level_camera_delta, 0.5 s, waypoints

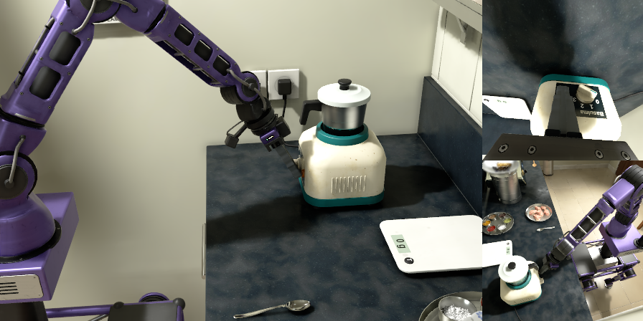R 99 650 1124, 49 87 3, -6 0 100, 0. Camera 727, -2 48 88, 100 4 0

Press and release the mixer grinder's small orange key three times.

R495499499500500499500
